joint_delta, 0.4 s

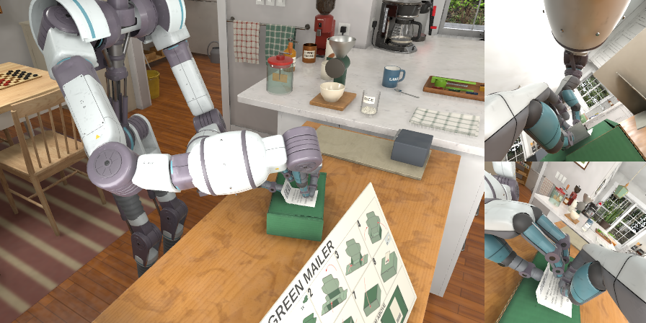R joints 62 28 -43 74 88 -83 -67, 746 -99 95, 4 10 -99, -11 99 9, 0, tips 20 53 151, 30 63 154, 6 61 153. L joints 33 3 -58 95 -75 -76 78, 685 -117 119, 85 24 -47, -45 -13 -88, 27, tips 22 -34 153, 30 -81 154, 6 -81 154. Torso joints 552. Base. Camera 1015 -936 725, -42 74 -52, 88 48 -2

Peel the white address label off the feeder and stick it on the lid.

R498498498494497503493500t504525489i499482491m501493497 L495498497506494496496501t500500500i500500500m500500500 T499 B500500500
